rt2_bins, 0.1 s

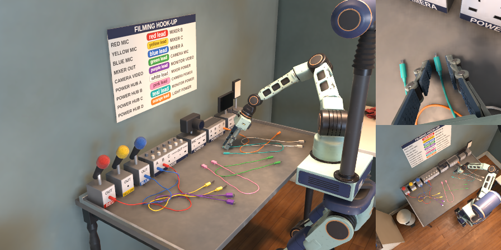R 587 -106 25, 39 31 -86, 62 -78 0, 32. Base. Camera -370 1453 899, 57 -73 -39, -79 -61 -3

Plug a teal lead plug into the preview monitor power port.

0 128 128 129 128 127 128 215 128 128 128
